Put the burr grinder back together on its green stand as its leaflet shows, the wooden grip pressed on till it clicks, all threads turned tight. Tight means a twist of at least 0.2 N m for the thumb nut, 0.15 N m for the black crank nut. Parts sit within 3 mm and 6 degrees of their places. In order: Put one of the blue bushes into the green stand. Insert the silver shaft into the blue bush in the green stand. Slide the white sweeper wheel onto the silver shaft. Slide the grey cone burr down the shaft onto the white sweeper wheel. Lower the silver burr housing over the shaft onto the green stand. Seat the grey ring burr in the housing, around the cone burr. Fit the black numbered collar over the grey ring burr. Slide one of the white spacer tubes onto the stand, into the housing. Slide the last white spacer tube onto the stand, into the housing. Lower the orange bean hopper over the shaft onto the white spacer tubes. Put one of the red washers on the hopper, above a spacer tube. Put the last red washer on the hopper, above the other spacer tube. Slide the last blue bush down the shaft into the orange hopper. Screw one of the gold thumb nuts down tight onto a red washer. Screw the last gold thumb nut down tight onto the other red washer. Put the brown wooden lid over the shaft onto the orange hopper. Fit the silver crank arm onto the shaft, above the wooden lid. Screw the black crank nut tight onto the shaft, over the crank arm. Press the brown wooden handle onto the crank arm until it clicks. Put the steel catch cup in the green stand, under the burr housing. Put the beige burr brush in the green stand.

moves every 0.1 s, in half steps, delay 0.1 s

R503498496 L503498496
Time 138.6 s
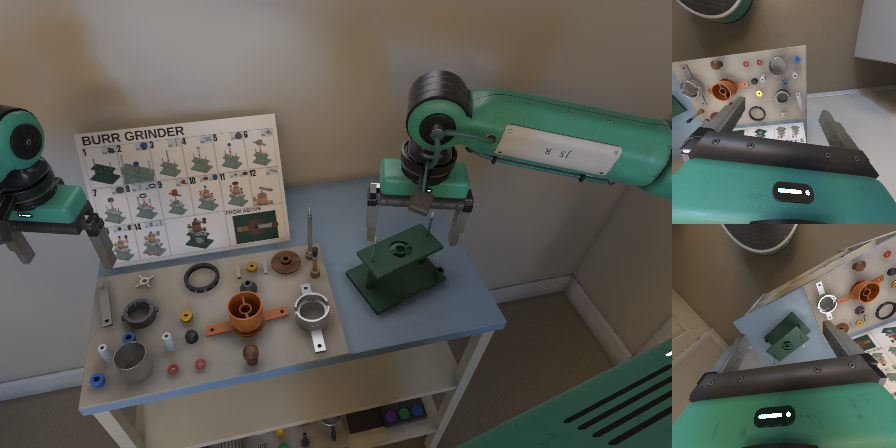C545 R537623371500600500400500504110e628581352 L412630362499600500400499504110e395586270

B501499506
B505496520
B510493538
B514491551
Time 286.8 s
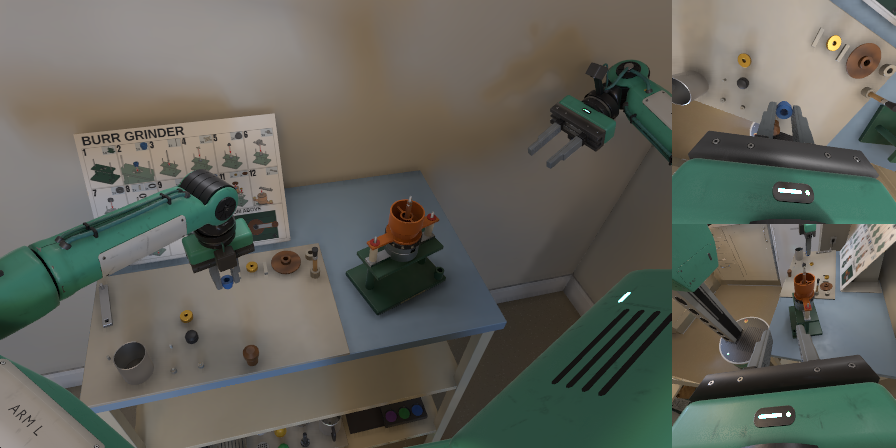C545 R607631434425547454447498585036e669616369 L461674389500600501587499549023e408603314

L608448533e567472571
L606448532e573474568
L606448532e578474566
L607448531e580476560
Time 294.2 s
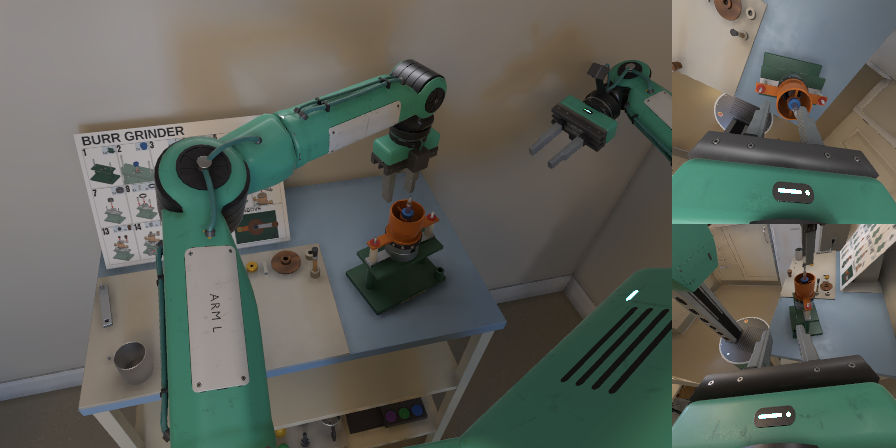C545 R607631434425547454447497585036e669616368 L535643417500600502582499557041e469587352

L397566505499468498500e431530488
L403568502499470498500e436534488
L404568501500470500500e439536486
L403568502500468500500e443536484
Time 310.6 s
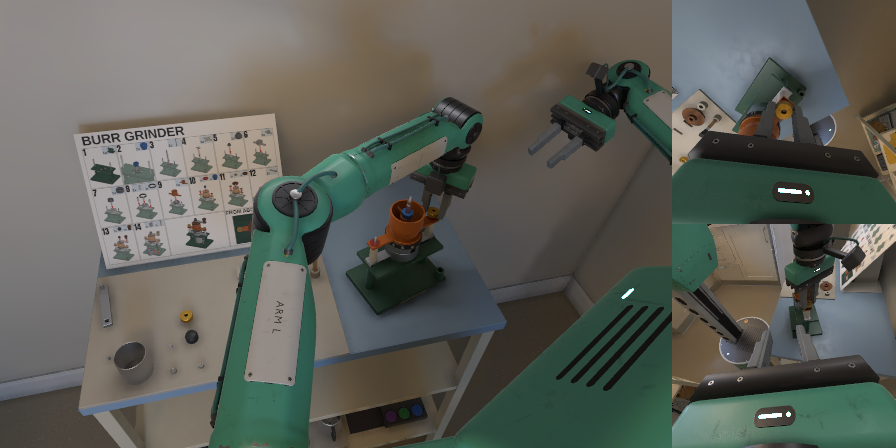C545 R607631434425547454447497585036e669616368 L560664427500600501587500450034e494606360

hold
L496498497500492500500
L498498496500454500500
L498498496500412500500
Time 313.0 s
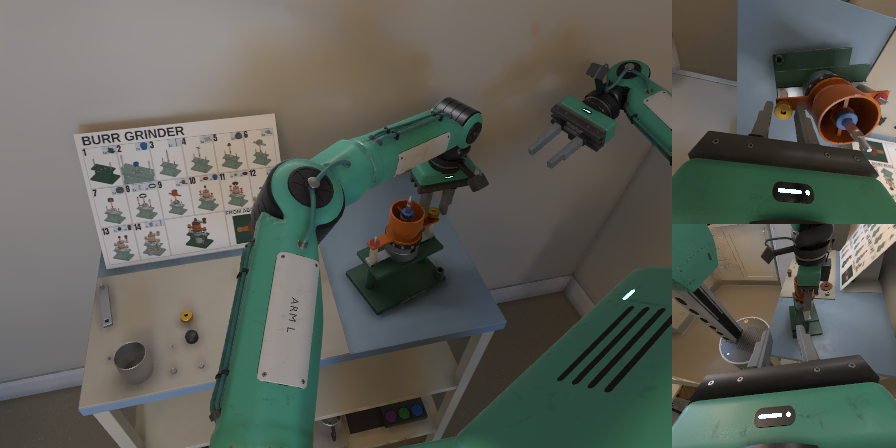C545 R607631434425547454447497585036e669616368 L560664427501600500408501462033e496597358

L498498496502390499500e513494498
L498498496502392499500
L498498496502392499500e514492497
L496498497499392498500
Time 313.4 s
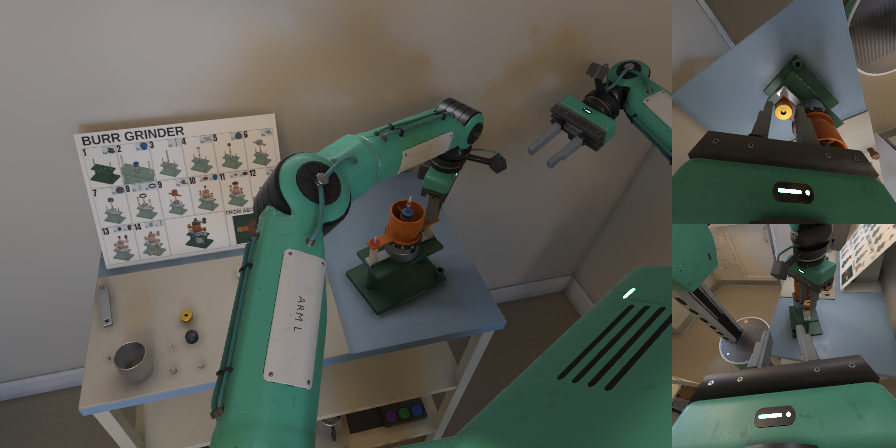C545 R607631434425547454447497585036e669616368 L560664427500600501466501406033e497595357

L499496498499392498500e518494495
L498498496502398499500
L498498496502438499500
L498498496500480500500
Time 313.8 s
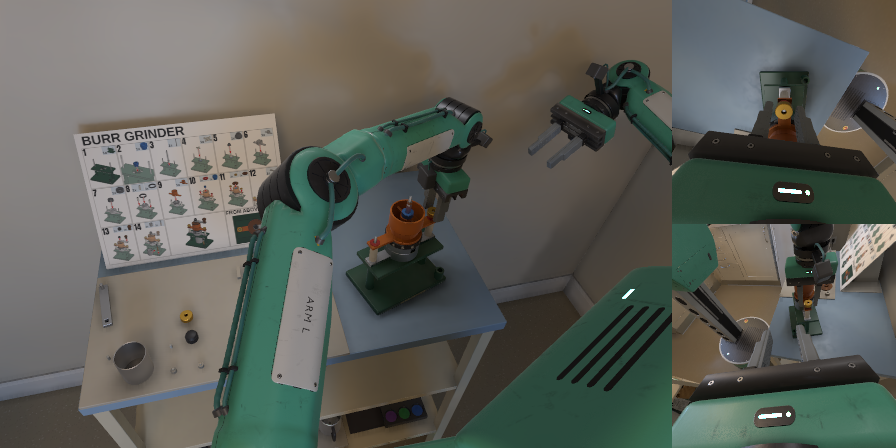C545 R607631434425547454447498585036e669616368 L560664427500600501545501411033e499591356

L497498499500496500500
hold
L498498496500500500468
hold
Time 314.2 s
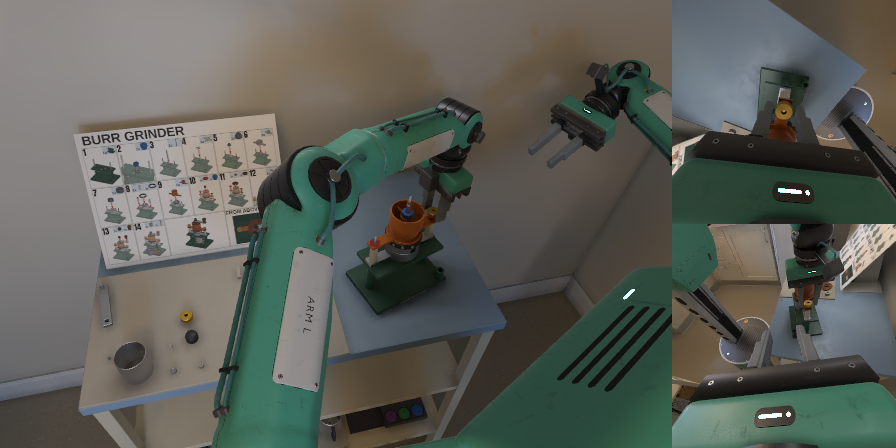C545 R607631434425547454447497585036e669616368 L560664427501600501553500415033e499591356

hold
hold
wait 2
L498496496500548500500
L498496496500594500500e500518504
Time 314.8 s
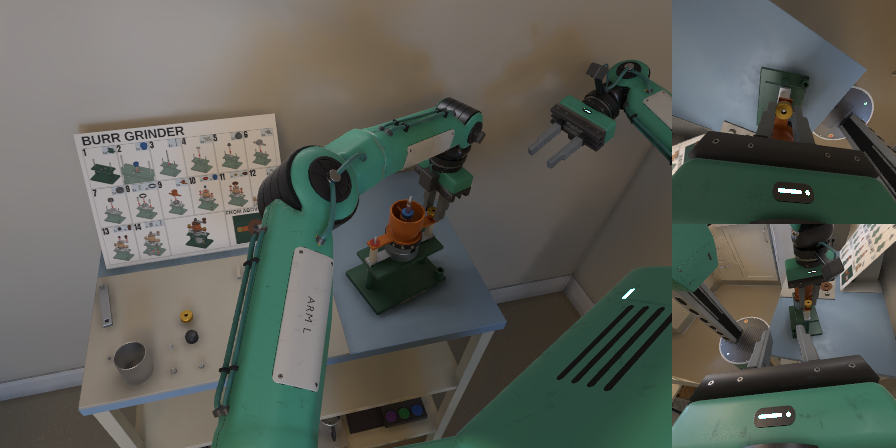C545 R607631434425547454447497585036e669616368 L560664427500600501549500413024e499591356

L498496496500608500500
L497496495500608500500
L497496495500610500500e498520505
L497496495500608500500
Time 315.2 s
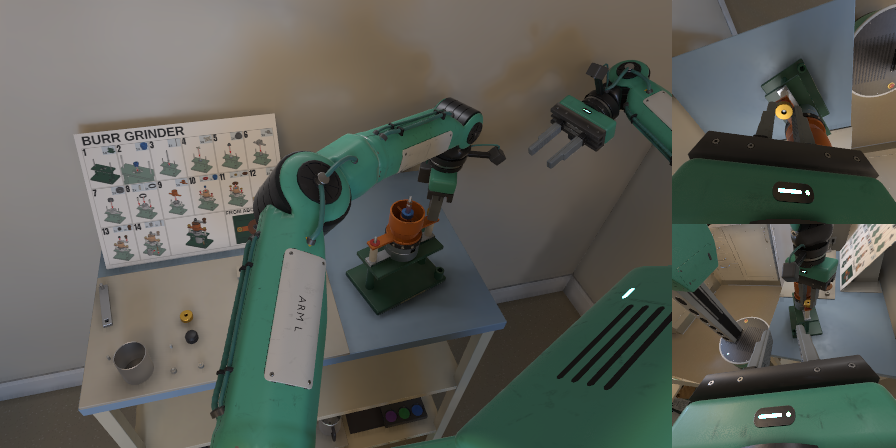C545 R607631434425547454447498585036e669616368 L560664427500600501470501405024e497594357

L497496495500608500500e503518505
L497496495500610500500
L497496495500608500500
L497496495500610500500e507516505
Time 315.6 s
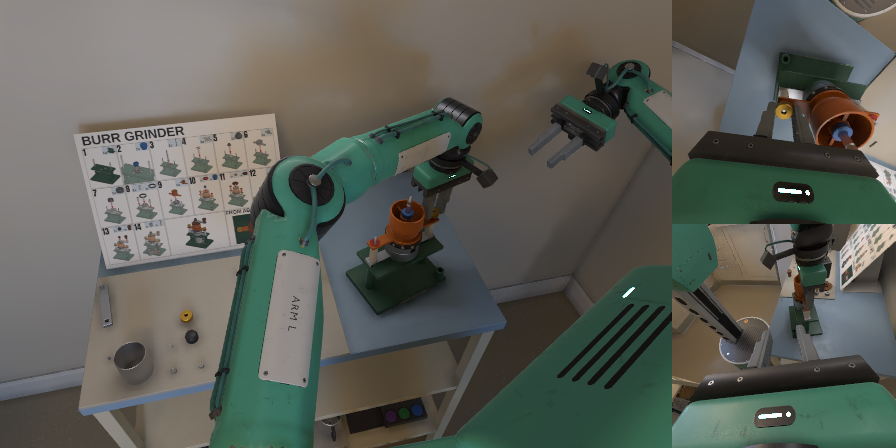C545 R607631434425547454447497585036e669616368 L560664427501600501410501457024e496597358

L497496495499608503500
L497498495501608502500
L497498495500610500500e504518504
L497498495498610501500
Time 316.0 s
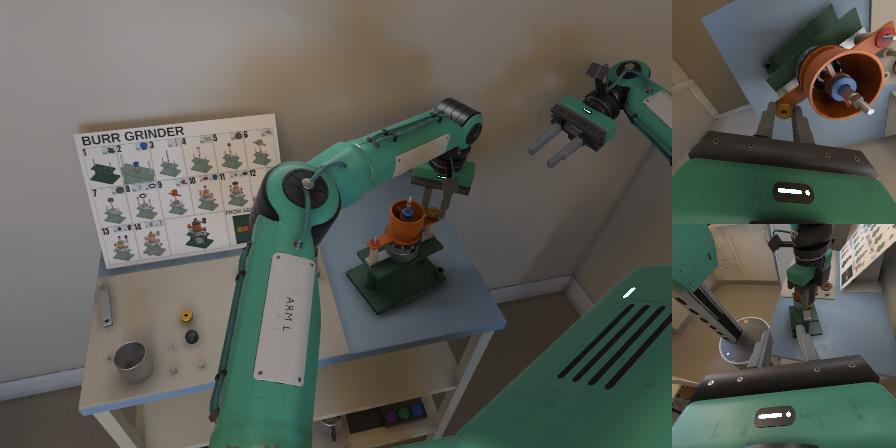C545 R607631434425547454447497585036e669616368 L560664427501600501407500538024e495600359

L497498495499608503500
L497498495499610503500e510514502
L497498495500610500500
L497498495500608500500
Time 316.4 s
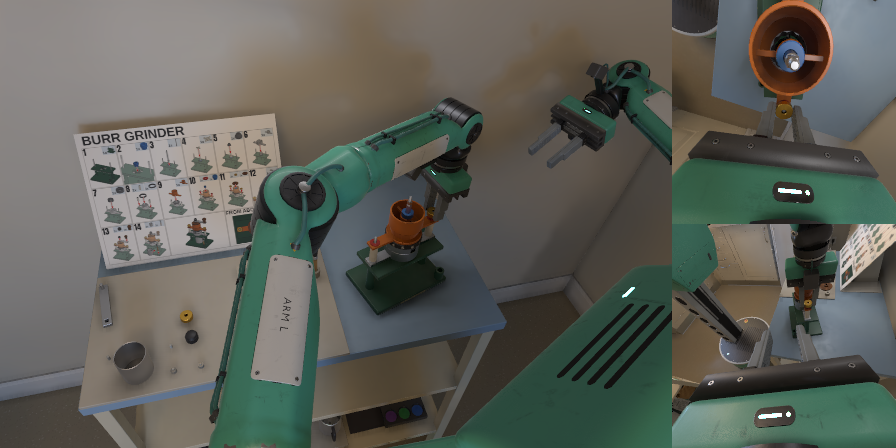C545 R607631434425547454447497585036e669616368 L560664427500600501465499594024e494602359

L497498495500608500500e508512503
L497498495501610502500
L497498495501608502500
L497498495498610501500e510514502
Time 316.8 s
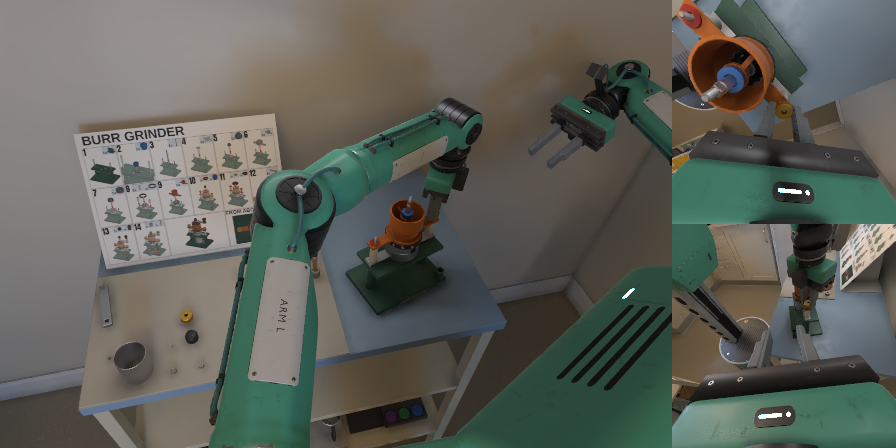C545 R607631434425547454447498585036e669616368 L560664427500600501545499589024e494604359

L497498495498610501500
L497498495501610502500e508512503
L497498495501610502500
L497498495498610501500e509510500
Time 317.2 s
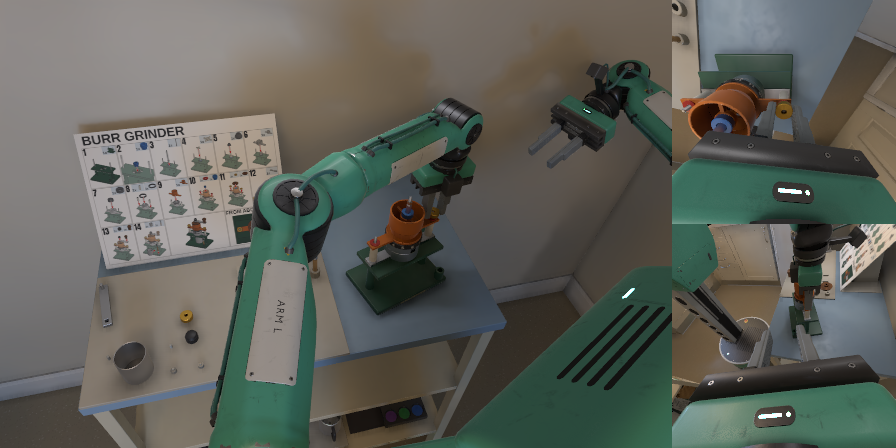C545 R607631434425547454447497585036e669616368 L560664427500600502596499527024e493605360

L499498494498608501500
L499498494501600502500
L499498494500564500500
L499498494498524501510
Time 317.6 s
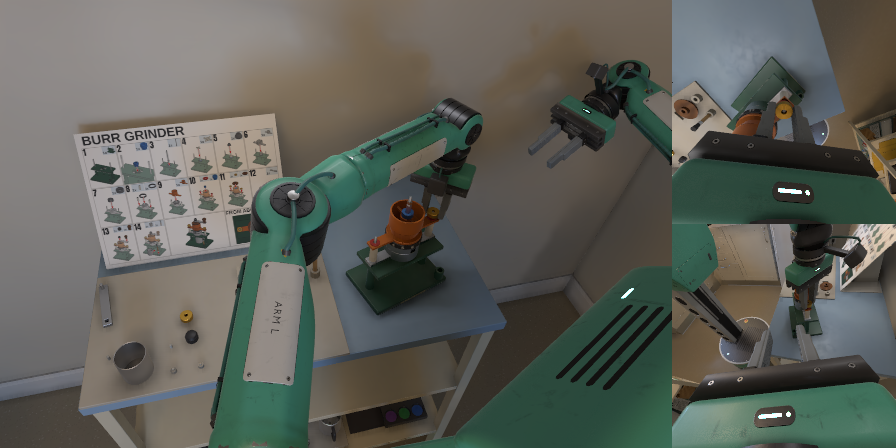C545 R607631434425547454447498585036e669616368 L559664427501600502589500454024e493607360

L499498494498504501508
L498498496500492500500e511496499
L497498499500452500500e513492498
L497498499500412500500
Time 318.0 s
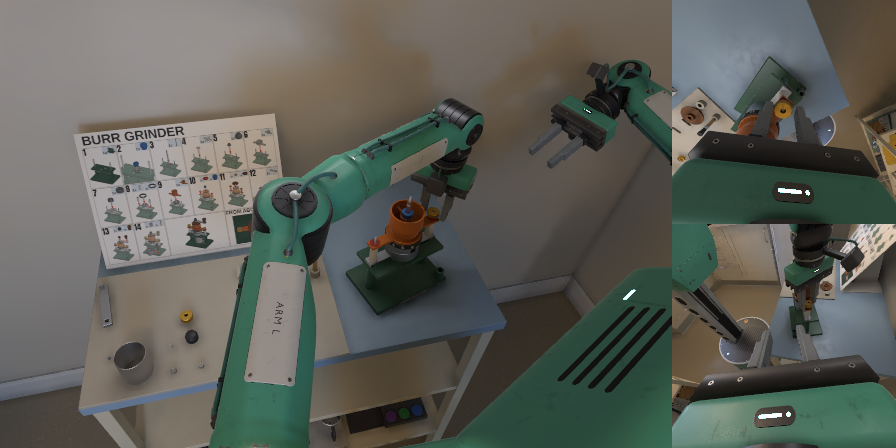C545 R607631434425547454447497585036e669616368 L560664427500600501590500456032e493607360

L498498496502396499500
L498498496502390499500e506500499
L496498497499390498500
L496496497499390498500e511496499
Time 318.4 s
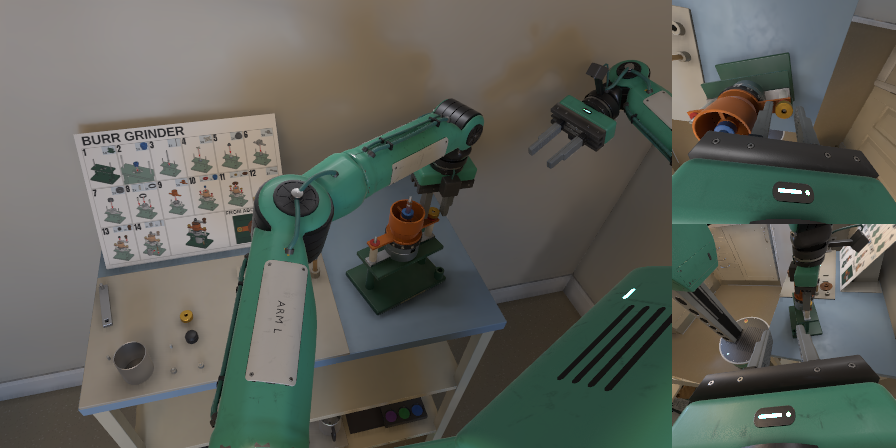C545 R607631434425547454447497585036e669616368 L560664427500600501595500532032e493606360

L498498496500390500500
L498498496500392500500
L498498496502392499500e509496500
L496498497502392499500
